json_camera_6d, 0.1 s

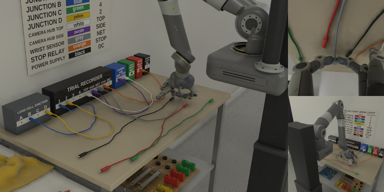R 181 2 1846, 5 60 80, -96 -19 20, 9, tips 0 -20 159, 30 107 171, 0 12 161, -30 101 174. Base. Camera 761, 3 -92 -40
{"arm": {"position": [0.181, 0.002, 1.846], "rotation": [-0.274, 0.778, -0.565, -0.960, -0.191, 0.203], "gripper": 0.009, "thumb": [0.000, -0.020, 0.159], "index": [0.030, 0.107, 0.171], "middle": [0.000, 0.012, 0.161], "ring": [-0.030, 0.101, 0.174]}, "base": [0.000, 0.000, 0.000]}

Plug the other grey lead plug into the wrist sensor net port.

{"arm": {"position": [0.181, -0.002, 1.845], "rotation": [-0.274, 0.779, -0.564, -0.960, -0.188, 0.206], "gripper": 0.000, "thumb": [0.000, -0.013, 0.156], "index": [0.030, 0.105, 0.172], "middle": [0.000, 0.004, 0.157], "ring": [-0.030, 0.099, 0.175]}, "base": [0.000, 0.000, 0.000]}
